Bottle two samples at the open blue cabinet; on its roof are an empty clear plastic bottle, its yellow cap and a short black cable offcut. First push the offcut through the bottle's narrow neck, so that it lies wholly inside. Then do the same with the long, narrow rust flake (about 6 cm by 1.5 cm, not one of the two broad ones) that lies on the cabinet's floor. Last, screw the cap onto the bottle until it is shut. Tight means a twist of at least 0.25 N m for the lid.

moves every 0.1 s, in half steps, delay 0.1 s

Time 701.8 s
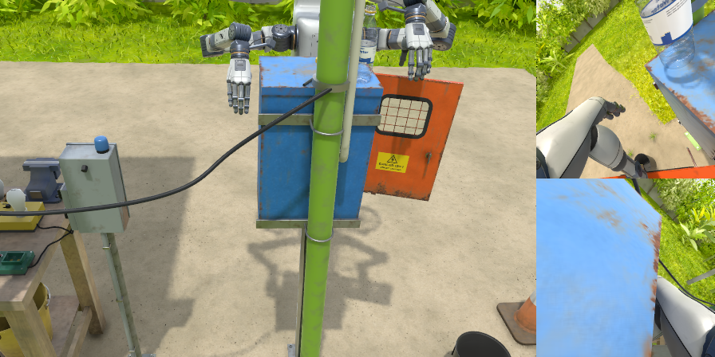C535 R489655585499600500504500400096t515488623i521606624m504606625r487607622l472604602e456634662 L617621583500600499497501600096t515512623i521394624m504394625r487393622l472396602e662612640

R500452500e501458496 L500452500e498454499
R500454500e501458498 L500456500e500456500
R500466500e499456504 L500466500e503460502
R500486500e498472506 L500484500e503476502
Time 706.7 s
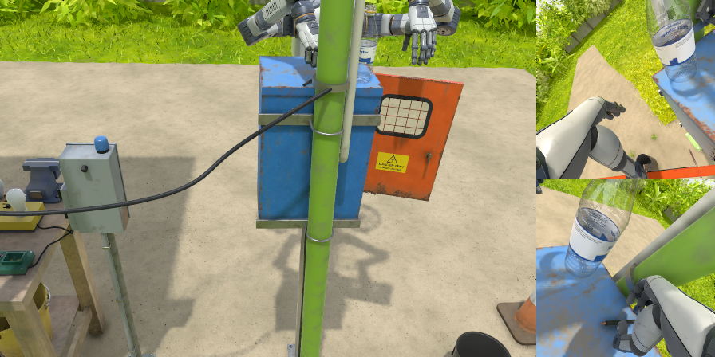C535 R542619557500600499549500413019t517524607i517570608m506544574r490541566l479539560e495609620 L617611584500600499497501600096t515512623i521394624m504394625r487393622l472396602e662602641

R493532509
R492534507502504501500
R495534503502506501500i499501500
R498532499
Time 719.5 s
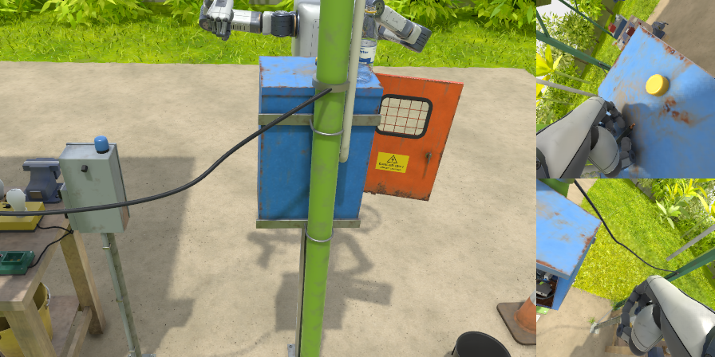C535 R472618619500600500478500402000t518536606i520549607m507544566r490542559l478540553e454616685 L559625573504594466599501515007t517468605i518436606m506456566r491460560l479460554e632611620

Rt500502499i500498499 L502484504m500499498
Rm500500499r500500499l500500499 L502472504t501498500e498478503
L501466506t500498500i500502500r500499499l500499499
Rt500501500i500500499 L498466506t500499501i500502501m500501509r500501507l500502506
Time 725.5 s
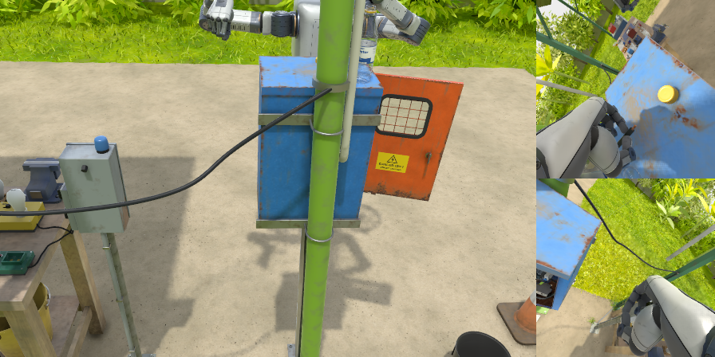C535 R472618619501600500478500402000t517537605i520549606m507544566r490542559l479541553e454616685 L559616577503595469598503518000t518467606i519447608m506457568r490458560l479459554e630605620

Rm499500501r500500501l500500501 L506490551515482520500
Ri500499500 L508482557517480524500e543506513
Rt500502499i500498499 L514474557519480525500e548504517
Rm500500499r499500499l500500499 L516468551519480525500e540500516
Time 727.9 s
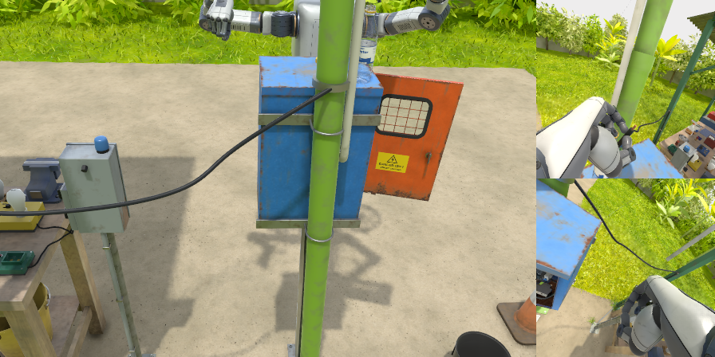C535 R472618619500600500478500402000t518536606i520549607m507544567r490542560l478541554e454616685 L579556575415553499512521597000t518467606i519447608m506457568r490458560l479459554e645593630

Rm500500499r500500499 L496484441519478525500
Rm500501498r500501498 L491490440517478524500
Rt500500501i500499500m500501499 L489494446514482521500
Ri500500501m500500501r500500501l501500501 L489496456514484518500
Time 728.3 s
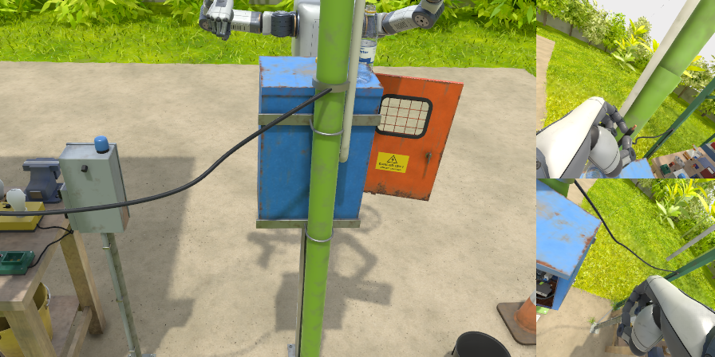C535 R472618619500600500478500402000t517537605i520549606m507545565r490542558l478541553e454616685 L577553562408538492495509600000t518467606i519447608m506457568r490458560l479459554e639592628

Ri500499500 L493500474509490512500
Rt500501499m500499502 L499500492502496504500
Rt500502498i500498498m499500500r499500500
Rm500500499r500500499l500500499
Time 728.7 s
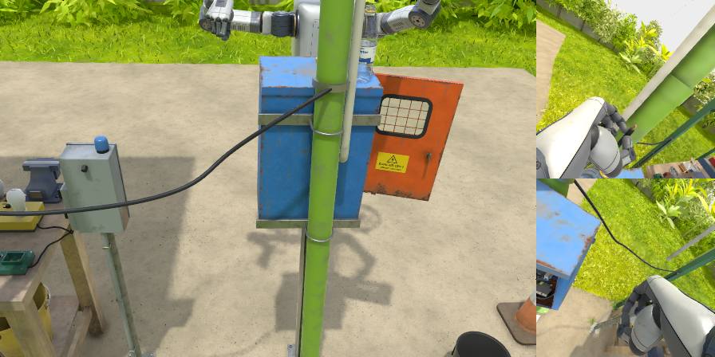C535 R472618619500600500478500402000t517537605i520549607m506544567r490542560l479540554e454616685 L576553558406534489490504599000t518467606i519447608m506457568r490458560l479459554e637592627

Rt500501500i500500499m500501498r500500498 L499500502
Rt500500501m500501500r500500499 L493506509
Rm500500501r500500501l500500501 L488512516
Rt500501500i500499500m500499502 L490524513
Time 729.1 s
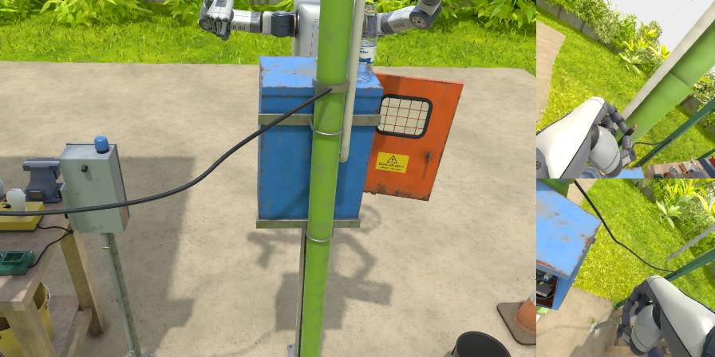C535 R472618619501600500478500402000t517536606i520549607m506545566r490542559l478540553e454616685 L575554560406534489490505599000t518467606i519447608m506457568r490458560l479459554e639593627

Rt500502499i500498499m500499500r500500501l501500500 L498534506e526524503
Rt501502499m500500499r500500499 L500538500e528524504
Rm500501498r500501498l500501498 L501540498
Rt501500500i500499500m500501499r500500499l500500499 L500536500
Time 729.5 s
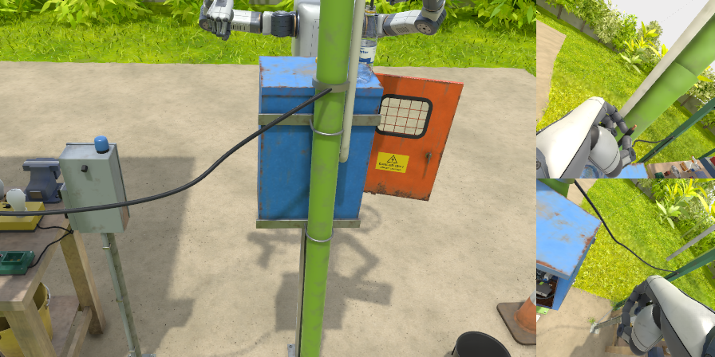C535 R472618619500600500478500402000t518537605i520549606m507544565r490542558l479541553e454616685 L575563560406534489490504599000t518467606i519447608m506457568r490458560l479459554e644599628

Rm500500501l500500501 L500530500
Rr500499501 L499516502
Rm500499502r500500502 L502504501
Rt500501499i500499499
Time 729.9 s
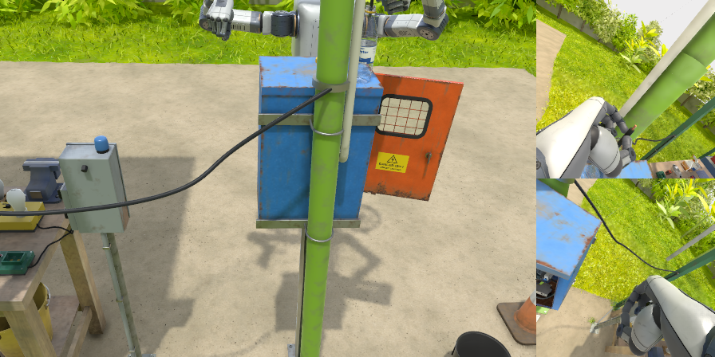C535 R472618619500600500478500402000t518536606i520549607m507544567r490541559l478541554e454616685 L575566561406534489490504599000t518467606i519447608m506457568r490458560l479459554e646602628

Rt500502499i500498499m500501500r499500500 L500500500
Rm500501499r500500498l500500499 Lt499500500
Rt500501500i500500499r500500499 Li500501499
Rt499500500m500500501l501500500 Lt500501500i500499500
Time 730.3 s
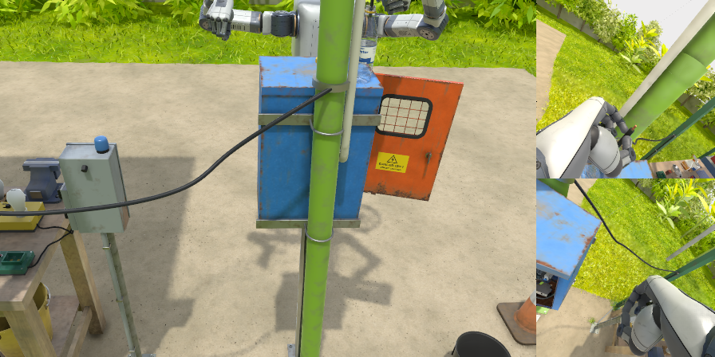C535 R472618619500600500478500402000t518537605i520549607m507544566r490542559l478541553e454616685 L575566561406534489490504599000t517467607i519447608m506457568r490458560l479459554e646602628

Rt500500499r500500501 Lt501503500i500497500
Rt500501500i500499500 Lt500505500i499495500
Rt501502499i501498499m500500499 Lt500506500i499488500m500500502r500500502l500500502
Ri500498499r500500499l500500499 Lt500502500r500502503
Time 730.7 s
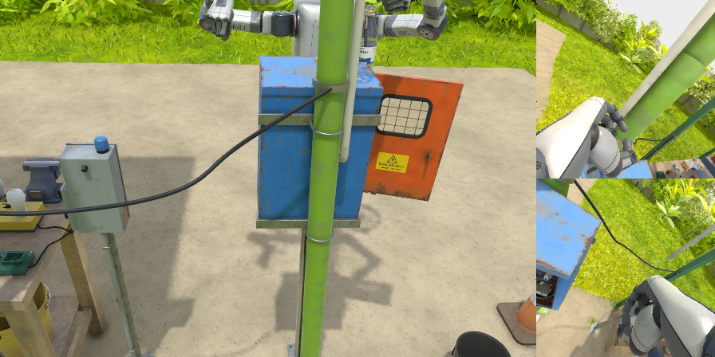C535 R472618619500600500478500402000t517537605i520549607m507544567r490542560l479541554e454616685 L575566561406534489490504599008t518472606i518441608m506456568r490458560l479459555e646602628

Rm500500498r500501498 Li499493500m500500502r500501505
Rt500499500i499500500m500500499r500500499 Lt500499500m500500505r500501503l500500502
Rm500500501l500500501
Rr500499501 Lr500500501
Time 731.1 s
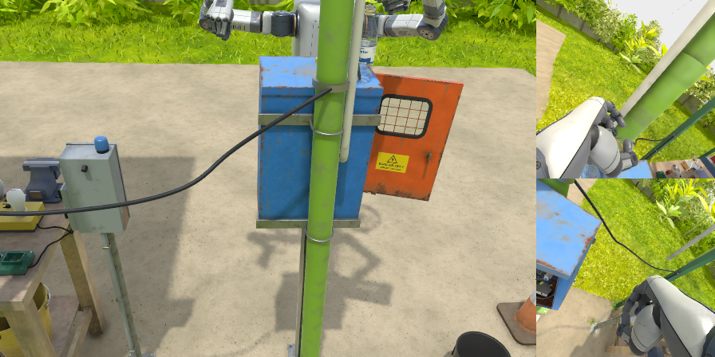C535 R472618619500600500478500402000t518536605i520549607m507544566r490541559l478541554e454616685 L575566561406534489490504599011t518472606i517434608m506457574r490460565l479460558e646602628

Rt500501500i500499500m500500502r500500501 Ll500501501
Rt500503499i500498499m499500500
Rm500500499r500501499l500500499 L502498501l500501501
R504500501m500500498 L515486510498504493500r500500501
R509502505500498500500t500500501i500499500m500500499 L531476519495508483500l500500501
R512502507i500499500m500500501r500500501l501500500 L530488543493512477500
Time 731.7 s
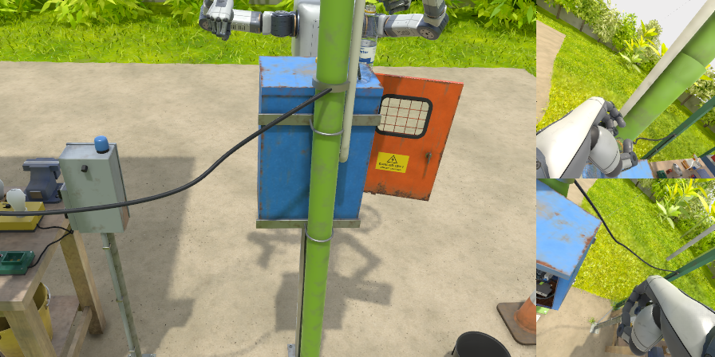C535 R473618620500600500478500402000t517537605i520549607m507544566r490542558l478541553e454616685 L578563563408539491493507600011t518472606i517434608m506457574r490460566l478461559e646599629

R512500507500498500500i500499500l501500501 L519510570494516472500
R515500507500498500500t500500499i500500499m500500502r500499501 L506530581491518470500
R517502508500496500500t500502498i500498498m500500501 L494546576492518468500
R517504508m500500499r499500499l500500499 L485556572492518468500
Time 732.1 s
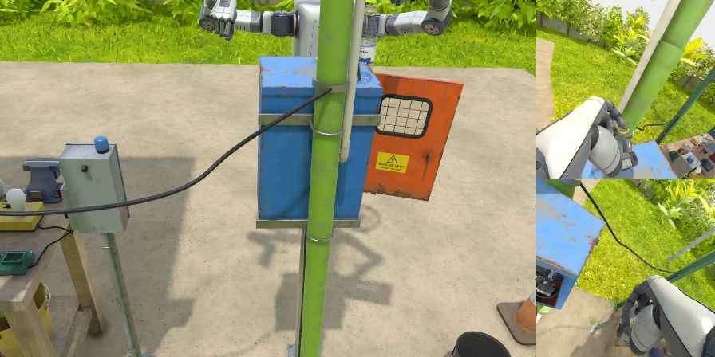C535 R476618621500600500480500402000t517536606i520549607m507544567r490542560l479541554e454616685 L580569577417556498506512599011t518472606i517434608m506457574r490460566l478460559e653600633

R517502508500498500500i500498499r499501498 L481558569492518468500
R519502508500496500500t500500501i500500501r500501499 L480560568492518468500e519504515
R521504509m500500501r500500501l500500501 L480560568492520468500
R521504509500496500500 L479562565492520468500
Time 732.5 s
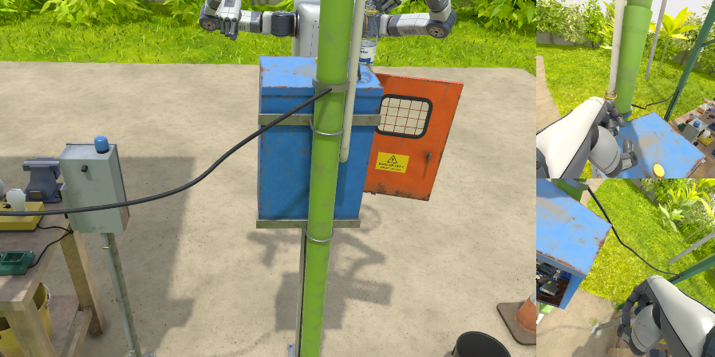C535 R480619623500600500483500402000t517536605i520549607m507544566r490542558l478541553e454616685 L577583592433574503522516596011t518472606i517434608m506457574r490460566l478460559e657602636

R521502509500496500500t500501499i500499499 L479564562493518469500
R521502509500496500500t501502498i501498498l501500500 L478566564493518469500
R518502509500496500500m500500499r500500499l501500499 L479566562492518468500
R517502508t501500500i500499500m500500498r500500498 L479568562492518468500
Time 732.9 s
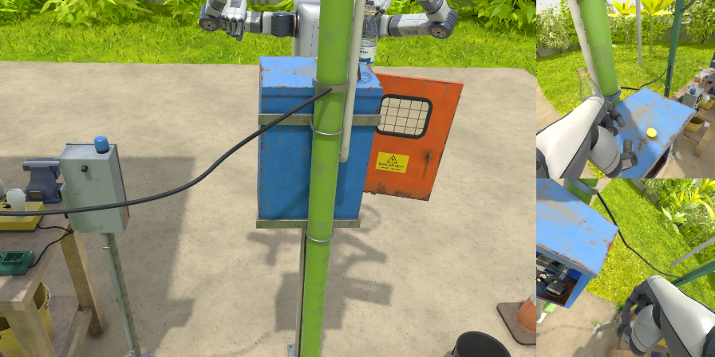C535 R485620625500600500485500401000t518537605i520549606m507544567r490542560l478541554e454616685 L573598606453588506538514591011t518472606i517434608m506457574r490460566l478460559e658603636

R517502508500498500500i499500500m500500499r500500499 L478568561493518469500
R517502508500496500500m500500501r500500501l500500501 L479570560493518469500
R515502507 L481570556491518470500e482486491
R513502505500498500500t500502499i500498499 L482570555491516470500
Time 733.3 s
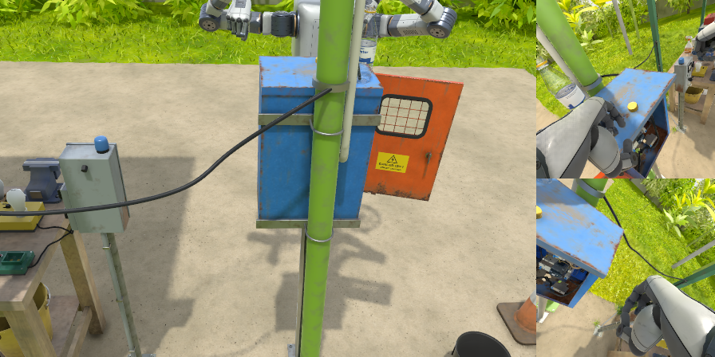C535 R489620627500600500488500401000t518536605i520549607m507544567r490542560l478540554e454616684 L569616621479598504554508584011t518472606i517434608m506457574r490460566l478460559e655601634

R513502505500498500500m500500499r500500499l500500499 L484568553492516471500
R512502504 L487560546494514475500
R510502503500498500500t500501500i500499500r500501498l500501498 L493550535496512479500
R508500503t500500501i500501500r499500500l501500500 L497528520
